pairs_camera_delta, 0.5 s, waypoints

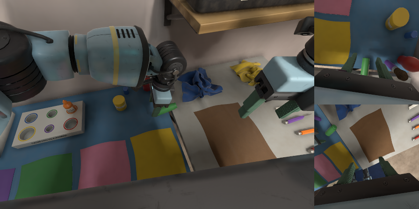R 222 15 285, 0 55 84, 100 1 0, 70. L -13 8 510, -21 57 79, -16 -82 55, 56. Base. Head -8 56. Camera 477, 0 -56 -83

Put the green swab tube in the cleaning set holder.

R: position x=+0 y=+0 z=+0 | L: position x=+41 y=-4 z=+16 rotation rx=-0.2 ry=-4.1 rz=-4.1 | base forward=+0 left=+0 turn_left=+0.0 | head pan=-0.1 tilt=-0.1
